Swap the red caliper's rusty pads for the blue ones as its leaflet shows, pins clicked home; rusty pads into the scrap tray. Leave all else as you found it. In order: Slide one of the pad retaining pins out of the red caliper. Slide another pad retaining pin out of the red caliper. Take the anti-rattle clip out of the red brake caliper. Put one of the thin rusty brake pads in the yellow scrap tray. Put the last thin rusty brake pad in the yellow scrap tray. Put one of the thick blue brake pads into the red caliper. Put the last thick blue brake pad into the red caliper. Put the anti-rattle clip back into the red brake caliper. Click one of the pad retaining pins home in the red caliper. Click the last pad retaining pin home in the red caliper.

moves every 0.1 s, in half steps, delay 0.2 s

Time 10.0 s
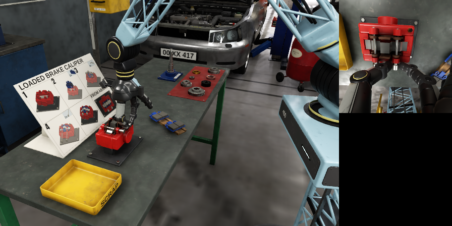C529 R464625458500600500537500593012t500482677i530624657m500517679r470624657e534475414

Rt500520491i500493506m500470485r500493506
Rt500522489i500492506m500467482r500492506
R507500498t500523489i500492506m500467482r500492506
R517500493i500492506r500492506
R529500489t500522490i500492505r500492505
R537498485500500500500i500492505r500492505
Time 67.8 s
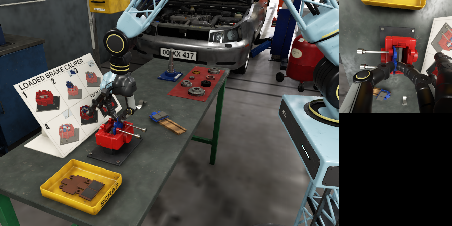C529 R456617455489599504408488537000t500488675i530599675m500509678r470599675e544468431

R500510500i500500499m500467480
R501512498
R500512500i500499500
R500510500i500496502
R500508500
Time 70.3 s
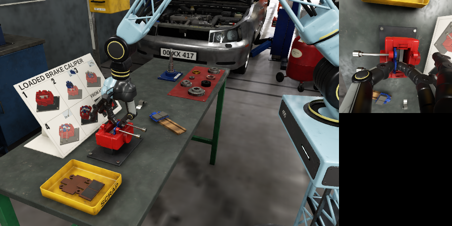C529 R456620455489599504408488537003t500486676i530595677m500512678r470599675e542469432

R521490543512544491500t500488500i500517491m500512500r500515491
R529512557514558486500t500488500i500516490m500512500r500515490
R537530570515570482500t500488500i500514489m500511500r500511491
R538534579514576479500t500488500i500512490m500511500r500509492
R539536582512578477500t500488500i500509493m500511500r500510491
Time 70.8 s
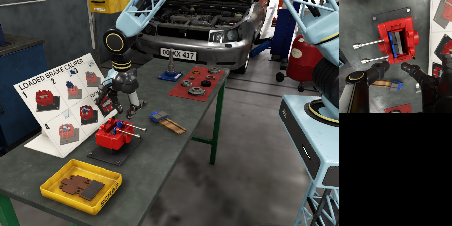C529 R462618466501599514428491569032t500471676i530615665m500526678r470616665e539470424

R539536582510580476500t500488500i500505496m500512500
R539538583507580475500t500488500m500512500r500508493
R540536586503578473500t500488500m500511500r500505496
R542536587499578474500t500487500m500511500r500504496
R542536587494578475500t500488500m500511500r500501499
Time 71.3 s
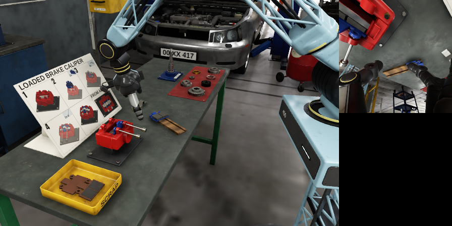C529 R471626484528595511481494598063t500456676i530624657m500542678r470622659e526484424

R542538585491578478500t500493500
R544538587488578479500
R543536583485576482500
R541532578483570483500
R533526563485556488500
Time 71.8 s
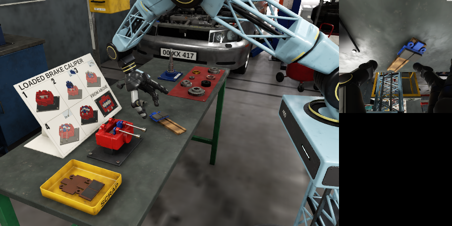C529 R483635507544586475552498585087t500444676i530624657m500554678r470625657e515510452

R525520545489540494500
R512508521494520498500
R506502506
hold
hold
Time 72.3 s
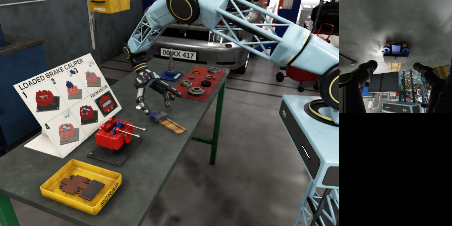C529 R488639516539581456575500566087t500444676i530624657m500554678r470625657e517520468

R500514500
R500530500
R500538500500502500500
R500534500
R502528501
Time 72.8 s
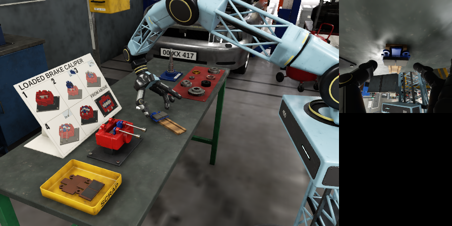C529 R488643516539581456575500566087t500444676i530624657m500554678r470625657e516521468

R501524498
R501516498
hold
hold
Rt500502500m500498500
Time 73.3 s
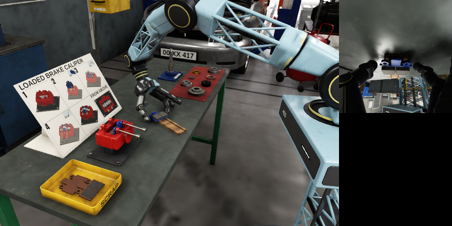C529 R488649516539581455576500565087t500444676i530624657m500554678r470625657e515526470

Rt500505500m500495500
hold
Rt500505500m500495500
Rt500505500m500495500
Rt500505500m500495500
Rt500505500m500499500
Rt500505500m500501500
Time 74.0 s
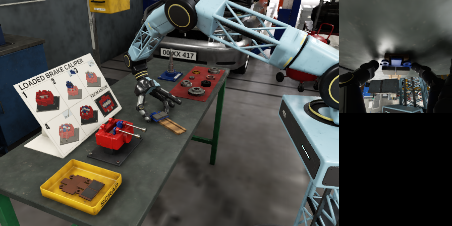C529 R488649516538581455576500565077t500448676i530624657m500549678r470625657e515526470

Rt500501500m500498500
Rt500509499i500497503m500484498r500497502
Rt500518497i500493506m500470494r500494505
Rt500525495i500493506m500463490r500493506
R502498501502498501500i500492506m500465491r500492506
R503488499508486507500t500526495i500492506m500463490r500492506
R506476496514470515500i500492506r500492506
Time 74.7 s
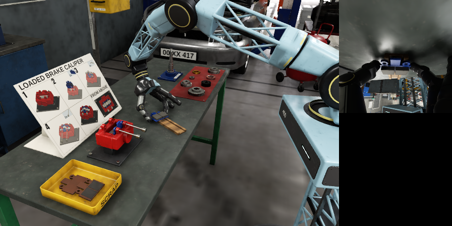C529 R488649516538581455576500565070t500452676i530619662m500545678r470618662e515525469

R507464492519454524500i500492505r500492505
R510462491523446531500i500492505r500492505
R513462492523440536500i500492505r500492505
R518464491520440539500i500492505r500492505
R519466494516440539500i500492504r500494503
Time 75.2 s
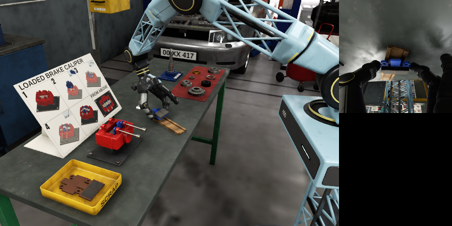C529 R489644516534591475555502583069t500452676i530608669m500545678r470607670e518509458

R522470497511442540500
R524476498508446537500i500496502
R523482500503452535500i500496502r500497501
R522488499499456532500
R522490504496460528500e576460561
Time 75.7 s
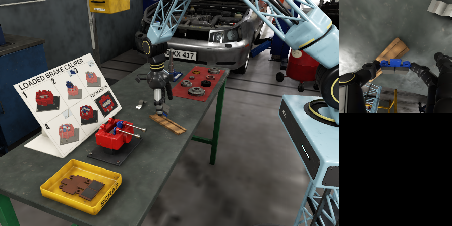C529 R494637515505600500503500600069t500452676i530597675m500545678r470598675e539479456

R522492504495462528500e569474558
R521492505491462526500e565484563
R522494510489464526500e565492569
R521496512487464525500e560500572
R521500512486462527500e552510569
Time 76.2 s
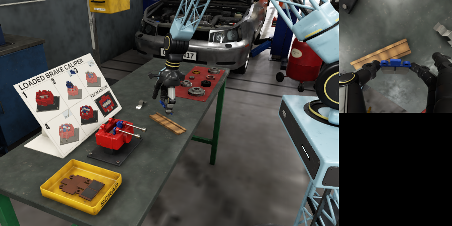C529 R499635515482598493467500594069t500452676i530595677m500545678r470596676e556472470

R523500512484458528500e541520570
R524502517479456529500e532532573
R524504521473450529500e530550589
R523510525469446529500e529572604
R524514529465444528500
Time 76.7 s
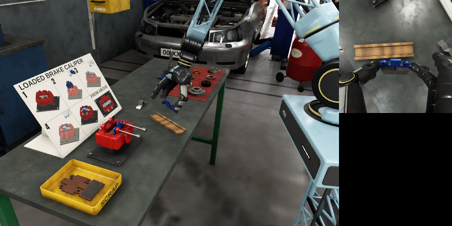C529 R504635518467591475439500579069t500452676i530595677m500545678r470596676e564475484

R521518531464444525500
R519520530463444521500
R515522529463448515500
R513522528464452511500
R510520525466456507500
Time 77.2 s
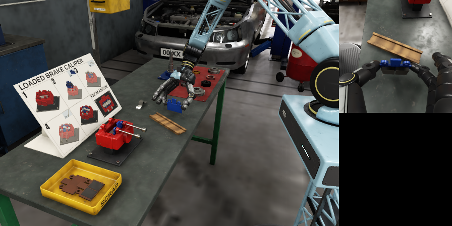C529 R509638524471572437409500541069t500452676i530594677m500545678r470596676e569497508

R510518520471462505500
R506512513480476502500
hold
hold
hold
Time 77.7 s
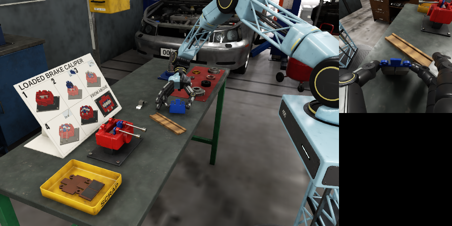C529 R513642529493552415400500508069t500452676i530594677m500545678r470596676e565525520

hold
R500502500
R500506500503500499500
R500508500
R500508500
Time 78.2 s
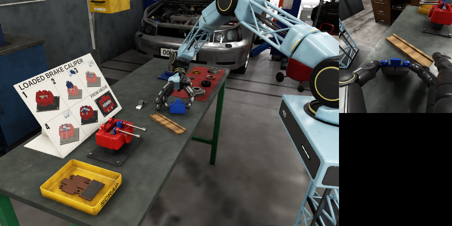C529 R513642529494551414400500507069t500452676i530594677m500545678r470596676e564526521

R500510500
R500510500
R500498500
hold
hold
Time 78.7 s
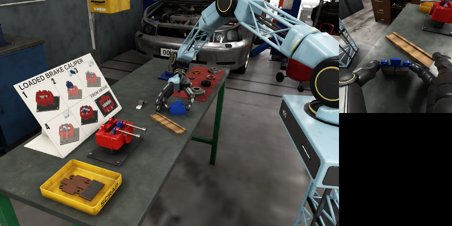C529 R513644529494552415400500507069t500452676i530594677m500545678r470596676e564527521

hold
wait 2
Rt500517497m500475495r500499500
Rt500504500m500494500r500499500
Rt500499500m500500501r500501500
R501498498m500500499r500501500
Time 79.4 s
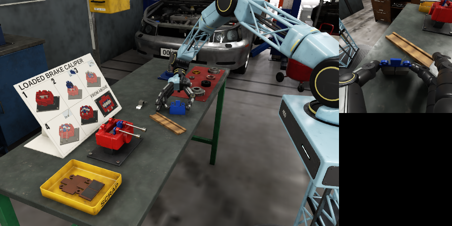C529 R513644529494552415400500507070t500452676i530594677m500545678r470596676e564526521

R501484498506500500500t500499500m500500499
R499466497515500499500t500499500r500499500
R499450496529500497500t500497500m500502500e520402467
R500448494539500497500t500493500i500512493m500508500r500512494e535384461
R502448494544500496500t500492500i500517491m500509500r500520489e540378453
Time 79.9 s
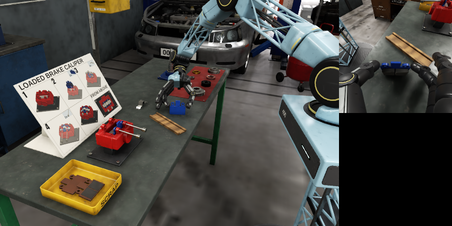C529 R512640529494558418400500508074t500450676i530595677m500547678r470596676e564521519

R501452496543498498500t500495500i500520488r500519488e522390442
R499460496535498497500i500516489m500503500r500514490
R499476497520500498500t500499500i500512490r500510492
Rt500499500i500508493r500507494
R499502502502500501500i500505496
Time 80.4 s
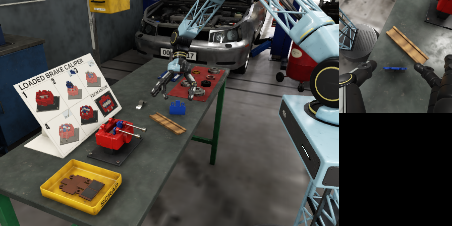C529 R513629528496581441400500508091t500442676i530618663m500556678r470619662e570495507

Ri500503498
Rr500501499
R501498498500498500500m500499500r500501499
R500498500506486502500t500503500m500495500
R499498497513466505500t500507500m500492500
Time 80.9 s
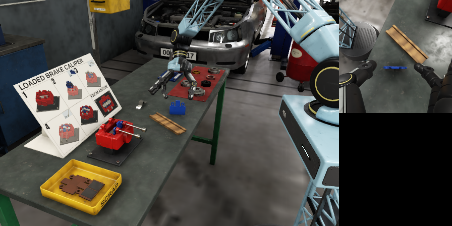C529 R512629528496582443400500508091t500442676i530625657m500556678r470624657e571492505

R497498497519448507500t500510500m500490500
R498498495522438510500t500511500m500489500
R497496497524434515500t500511500m500489500
R499494496523432519500t500511500m500489500
R499496496520432522500t500512500m500488500
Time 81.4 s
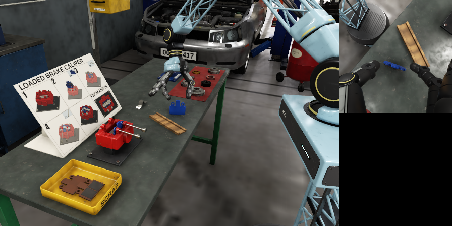C529 R512629528510590458406494465065t500453676i530625657m500542678r470625657e567488499

R501498498517432523500t500512500m500488500
R501498498515432524500t500512500m500488500
R501496496512432525500t500512499m500489500
R503496497507434528500t500512500m500495500
R503496499505434529500t500506500m500495500
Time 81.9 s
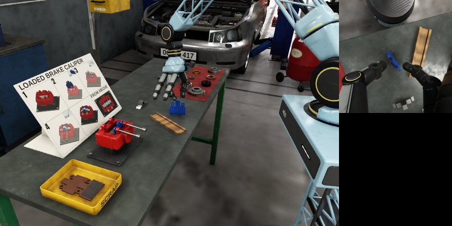C529 R512628527510597478445487418031t500470676i530625657m500524678r470625657e572480494

R504498501501440526500t500505500m500496500
R501500498498448523500t500504499m500494499r500499501
R500500500497466516500t500501500m500499500r500500501
R502500501499486508500t500503499m500497499
R500500500t500501500m500501500
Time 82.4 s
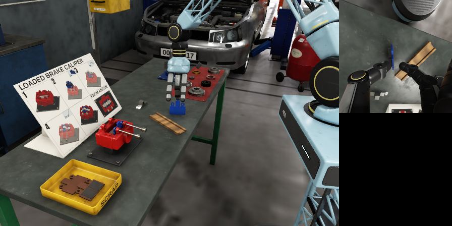C529 R513628527500598481491481402016t500478676i530625657m500518678r470624657e581478497

hold
Rm500501501r500502498
R502504501r500502498
R499518502
R499532502
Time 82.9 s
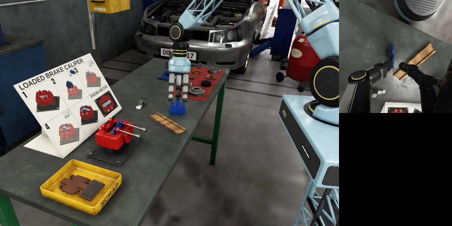C529 R513628528498598481494481402016t500479676i530625657m500519678r470623659e584478499

R499536502r500503497
R499530502
R500516500
hold
hold
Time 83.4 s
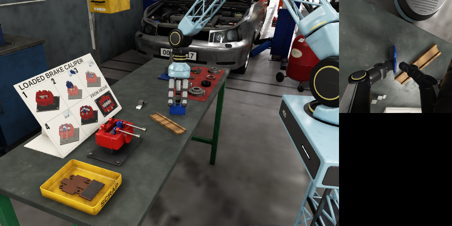C529 R513635528499598481493481402016t500479676i530625657m500519678r470622659e582482502

Rm500499500r500502498
Rt500504500m500495500
Rm500495500
Rt500504500m500494500r500503497
Rt500504500m500494500
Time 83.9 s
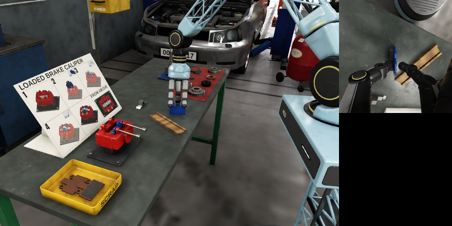C529 R513635528498598481493481402012t500481676i530625657m500516678r470621660e581482502

Rt500504501m500494500
Rt500504500m500495499
Rt500501499
Rt500509496i500498502m500483492r500501499
Rt500517491i500494505m500472484r500498502
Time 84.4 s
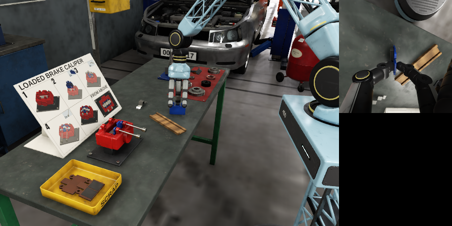C529 R513635528498598481493481402002t500485676i530625657m500511679r470621661e581482502

Rt500521489i500491508m500467480r500494505
R500488500i500492506r500493505
R498470499t500521490i500492506m500468481r500492506
R494450494500504500500i500492506r500494504
R486438485502512501500i500492505r500494504
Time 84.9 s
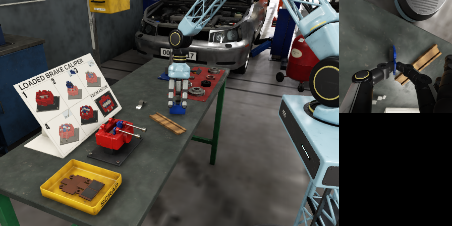C529 R512634528498598481493481402000t500487675i530615665m500508678r470613667e582482502

R468442465502528501500i500493504
R448454442503544503500r500495503
R432466423503556503500i500494503
R424466414505562504500i500493504r500497502
R426466415506564502500i500493503r500497501
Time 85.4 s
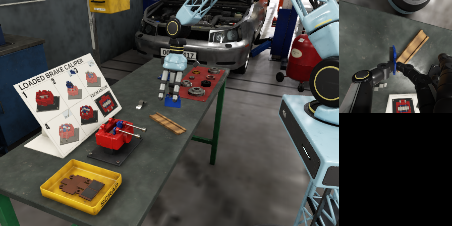C529 R503621518492598485467483407000t500487675i530604672m500508678r470605672e580471489

R429468420504560501500
R433472426504556501500i500497501r500498501
R437474431504552501500i500497501r500496502
R441474433506550502500e472482435
R440474435506548500500e478488448
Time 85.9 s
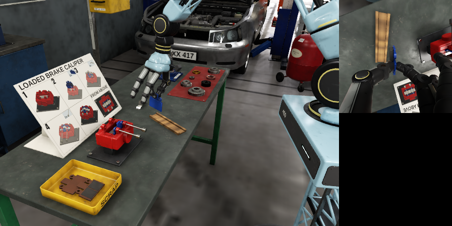C529 R485614498485599494425485435000t500487675i530596676m500508678r470601674e569463468

R442474437504548499500r500498501e476492453
R440474436504548499500e474494453
R440474435504548499500e472498454
R443476433504548499500e469502455
R440476435504548499500e467504456
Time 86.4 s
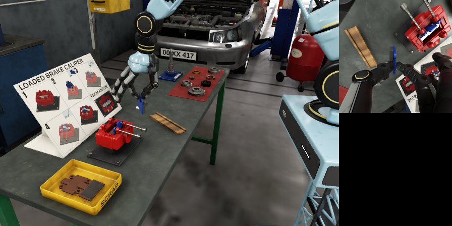C529 R470608482486599505405488471000t500487675i530594676m500508678r470597676e562461455

R440476435505550498500e460508450
R438474434505550498500
R438476434505550498500
R438478434503548497500
R446492443503542497500
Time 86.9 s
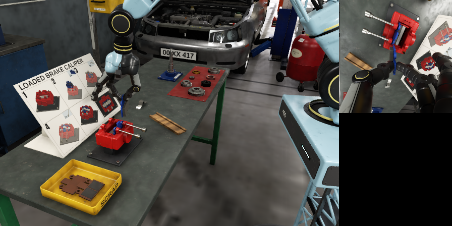C529 R455602466492599513401490514000t500487675i530594676m500508678r470597676e552463442

R461514461503530499500
R482534479502518501500
R494538494
R501530498
R500516500
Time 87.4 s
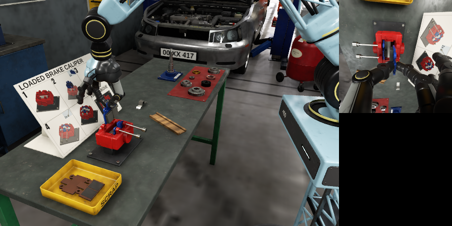C529 R447606457497599516407491537000t500487675i530594676m500508678r470597676e542469434

hold
hold
hold
R500500500
R499504502502500501500
R499508504
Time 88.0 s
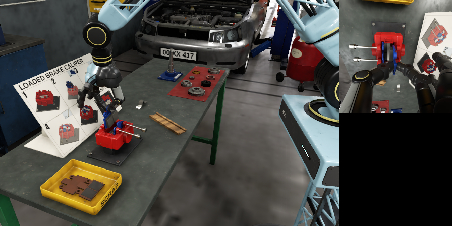C529 R447608457496599516407490536000t500487675i530594676m500508678r470597676e541470434

R499510502
R498510499
R500510500
R498508499
R495504502
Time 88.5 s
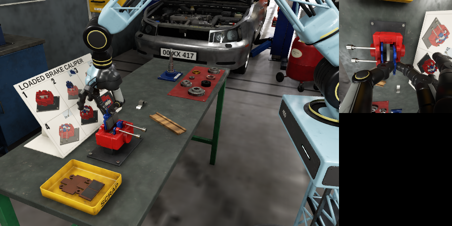C529 R446611457496598517407490536000t500487675i530594676m500508678r470597676e540471434

R492500499
R493500495
R496500492
R496500492
R498502495
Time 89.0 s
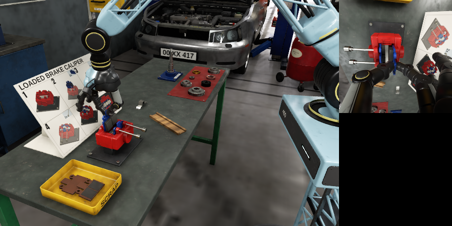C529 R445612457496598517407490536000t500487675i530594676m500508678r470597676e538473434

R499506497
R502510501495500502500
R503510503492500504500
R506510508490500505500
R504508508490500505500
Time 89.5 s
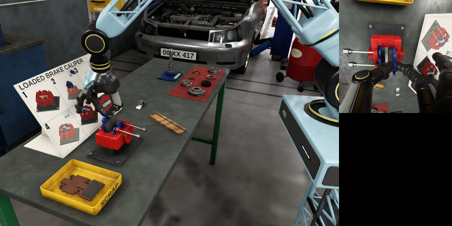C529 R445614456495599515407490536000t500487675i530594676m500508678r470597676e538473434

R504508508490500505500
R506508506490500505500
R506508506490500505500
R504510506490500503500
R503510503
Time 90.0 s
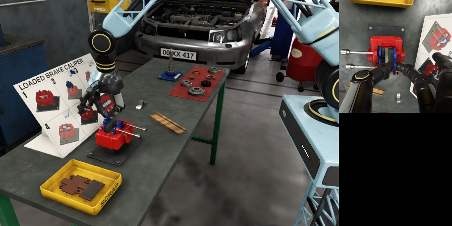C529 R446616458491599507408489537000t500487675i530594676m500508678r470597676e540473442

R502512501
R501510498
R500510500
R500510500
R500510500
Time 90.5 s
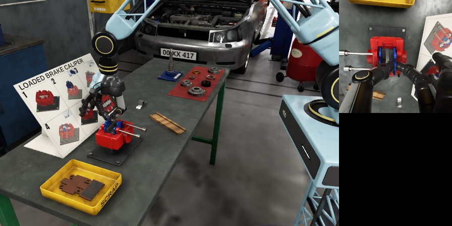C529 R446619458490599504408490538000t500487675i530594676m500508678r470597676e539474444

R500510500
R500510500
R500510500
R503508499
R503506499
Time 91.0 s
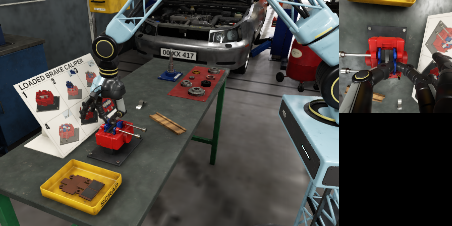C529 R446622458491599504408490538000t500487675i530594676m500508678r470597676e538476445

R500504500
hold
hold
hold
R500498500
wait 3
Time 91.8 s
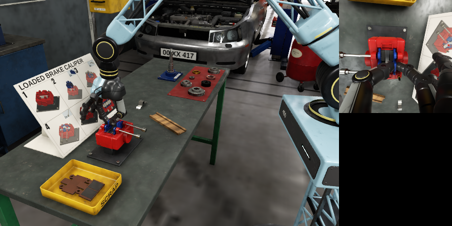C529 R446623458490599504408490538000t500487675i530594676m500508678r470597676e538476445

R500502500t500515493m500477488r500499500
R501504498500498500500t500504498m500493497
Rt500499500m500500501r500501500
R501500498500500500500m500501500r500501500
R500482500t500499500
R501460503500502500500t500499500m500500499
R503450516500508500500t500497500i500502499m500502499r500502499
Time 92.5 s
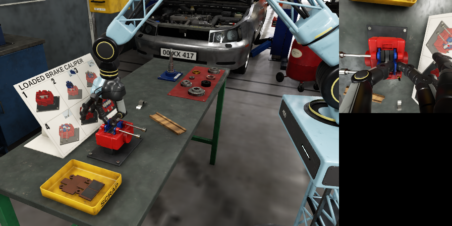C529 R446623458490599504408490537002t500485675i530594676m500511679r470597676e538476445

R508460532501516498500t500495500m500504500
R512488562499530497500t500496500i500514493m500506500r500514492
R519512585499544497500t500498500i500517491r500516490
R526526607497554497500i500520488r500515490
R525530615497558497500i500516488r500513490
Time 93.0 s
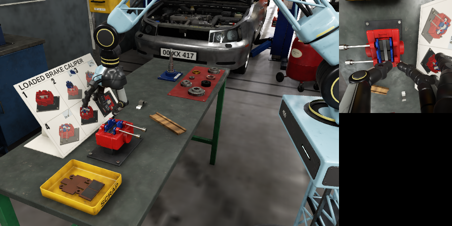C529 R449616469492600506417491554012t500481675i530606670m500516678r470609669e541473446

R526532619497560497500i500511491r500511491
R528532620499560497500i500507494
R528532620499558497500
R526530619498558499500r500502498
R528532620496560499500e489542555
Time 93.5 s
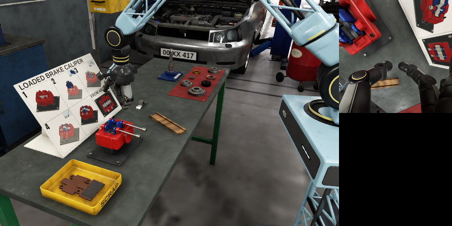C529 R455624499498600505454495589013t500481675i530624657m500517678r470623658e537481455

R528532618496560499500e490544558
R528532620498560499500
R527530617497558501500
R526530613497556501500
R526528607499552502500
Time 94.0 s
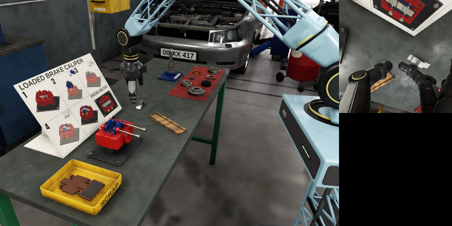C529 R461631526501600502500498600013t500481675i530624657m500517678r470624657e534490467

R520522583499542502500
R514514558499530502500
R506506530
R502504511502504501500
R498500499502500501500
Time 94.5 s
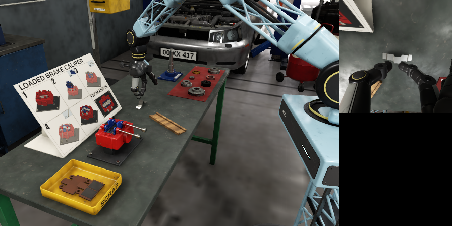C529 R467637547500600499537501593013t500481675i530624657m500517678r470624657e533502479

R501498498
hold
hold
R501510498t500497500m500503500
R501522498t500494500m500506500
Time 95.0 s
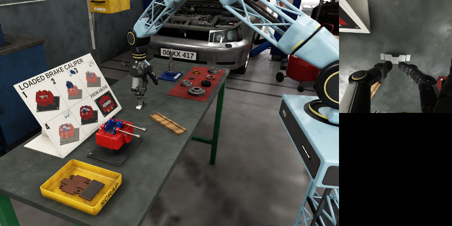C529 R467637548500600500537500593013t500481675i530624657m500517678r470624657e533502479

R503530499t500493500m500508500
R502528501
R502526501m500503500
R500524500
R500516500
